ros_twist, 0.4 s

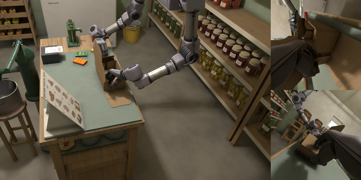R 347 -174 884, -3 63 -77, -4 77 63, 28, tips 16 30 122, 23 72 124, 5 72 124, -11 40 64, -27 38 58. L 387 101 859, 70 1 -71, -1 100 1, 0, tips 15 -37 108, 21 -49 109, 5 -45 62, -12 -43 56, -28 -40 51. Base. Camera 588 1114 1726, -26 -71 -66, -95 30 6

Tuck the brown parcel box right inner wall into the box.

right_twist: {linear: {x: -0.002, y: 0.082, z: -0.007}, angular: {x: 0.21, y: 0.02, z: 0.00}}
right_gripper: {position: 0.053}
right_thumb: {thumb_x: 0.000, thumb_y: 0.000, thumb_z: 0.000}
right_index: {index_x: 0.000, index_y: 0.002, index_z: 0.003}
right_middle: {middle_x: 0.000, middle_y: 0.003, middle_z: 0.001}
right_ring: {ring_x: 0.000, ring_y: 0.000, ring_z: 0.000}
right_little: {little_x: 0.000, little_y: 0.000, little_z: 0.000}
left_twist: {linear: {x: 0.000, y: 0.000, z: 0.000}, angular: {x: 0.00, y: 0.00, z: 0.00}}
left_gripper: {position: 0.000}
left_thumb: {thumb_x: 0.000, thumb_y: 0.000, thumb_z: 0.000}
left_index: {index_x: 0.000, index_y: 0.000, index_z: 0.000}
left_middle: {middle_x: 0.000, middle_y: 0.000, middle_z: 0.000}
left_ring: {ring_x: 0.000, ring_y: 0.000, ring_z: 0.000}
left_little: {little_x: 0.000, little_y: 0.000, little_z: 0.000}
cmd_vel: {linear: {x: 0.000, y: 0.000}, angular: {z: 0.000}}
